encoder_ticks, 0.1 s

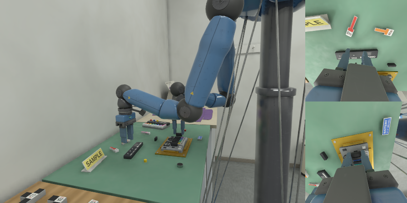R joints -40 -11 122 0 -111 130, 292 -37 856, 0 0 -100, -100 0 0, 31. L joints -11 14 94 0 -108 1, 508 130 862, 0 0 -100, -18 -98 0, 39. Torso joints 700. Base. Camera 95 885 1161, 34 -93 -15, -94 -33 -5
1593,1924,3433,2050,786,3530,31,1918,2205,3122,2045,819,2061,39,700,0,0,2048

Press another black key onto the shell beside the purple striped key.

1595,1922,3424,2050,797,3528,22,1918,2205,3122,2045,818,2061,39,700,0,0,2048
